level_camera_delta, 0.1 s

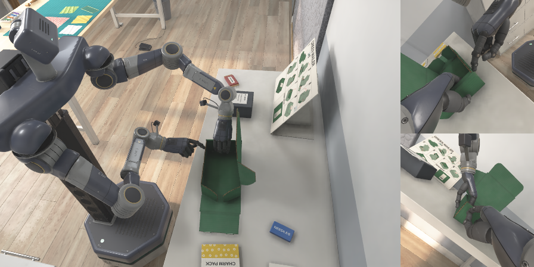R -116 951 740, 50 86 -5, 86 -50 -9, 0, tips 33 78 95, 28 108 121, 5 40 64, -10 38 59, -22 38 55. L 8 949 778, 1 100 4, 27 -4 96, 3, tips 16 -52 120, 20 -72 125, 4 -69 125, -13 -67 121, -27 -84 110. Base. Camera 973, -6 74 67, 100 8 0

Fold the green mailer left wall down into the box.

R491489497500495500500t500501500i503508497m500500500r500500501l500499500 L497501499500501501497t504476484i500512498m501510496r500502500l500500500 B500500500
